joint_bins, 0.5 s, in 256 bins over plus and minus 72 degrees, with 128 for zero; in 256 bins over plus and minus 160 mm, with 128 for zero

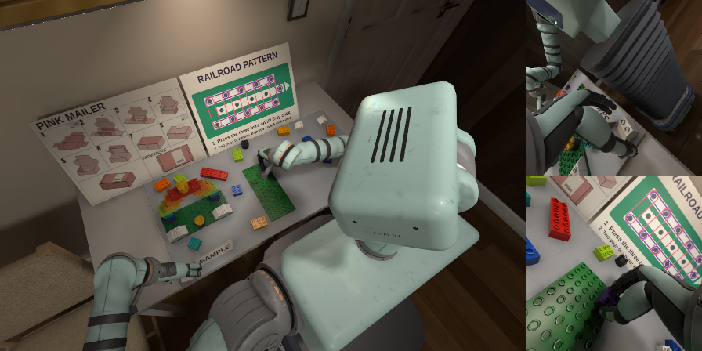R joints 52 30 -58 116 61 -122 119, 443 -42 36, 0 0 -100, 100 -2 0, 26, tips 13 20 104, 17 59 105, 4 59 105. L joints -23 69 16 127 137 -100 -52, 225 349 49, 0 0 -100, 21 98 0, 66, tips 13 0 105, 18 -79 105, 4 -79 105. Torso joints 253. Base. Camera 35 232 798, 42 -28 -86, -50 -86 4

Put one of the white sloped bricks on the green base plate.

129 129 129 129 129 127 127 36 128 128 128 128 128 128 128 128 128 131 123 123 127 122 127 128 145 128 120 128 128 138 128 128 137 128 127 128 128 128
